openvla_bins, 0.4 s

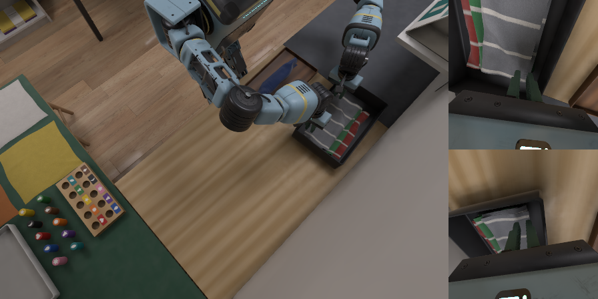R 341 -86 1035, 17 42 89, -73 -56 40, 13. L 475 -228 1081, 16 42 89, -72 -57 40, 13. Base. Camera 1004, 0 -33 -94

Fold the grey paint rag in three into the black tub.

128 126 125 128 127 128 30 128 127 125 128 128 128 31 128 128 128
